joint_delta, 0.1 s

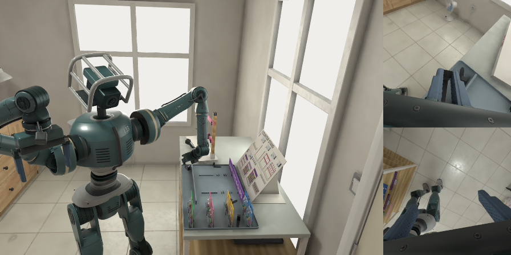R joints 166 57 -128 97 -50 115 -145, 333 -338 509, 1 0 -100, 0 -100 0, 110. L joints -30 125 -36 123 105 -65 8, 68 486 120, -76 13 -64, 16 99 0, 15. Torso joints 490. Base. Camera 1091 -533 933, -64 67 -38, 71 70 3

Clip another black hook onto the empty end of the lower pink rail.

R503499501503503500505500 L501499496498498503497485 B497504505
